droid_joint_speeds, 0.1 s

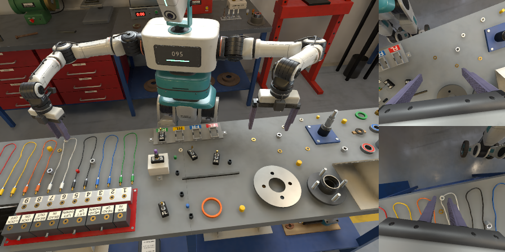R joints 80 75 -77 88 87 -93 18, 445 -491 39, 0 0 -100, 9 100 0, 36. L joints 134 80 -118 114 -77 101 -142, 362 397 142, 0 0 -100, -7 100 0, 128. Torso joints 351. Base. Camera 1007 204 797, -67 -13 -73, -16 99 -3

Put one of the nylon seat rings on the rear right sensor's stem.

[-0.17, -0.02, -0.05, -0.03, -0.04, 0.21, 0.00, 0.72, 0.00, -0.01, 0.00, 0.00, 0.00, 0.00, 0.00, 0.00, 0.000, 0.000, 0.000, 0.00]
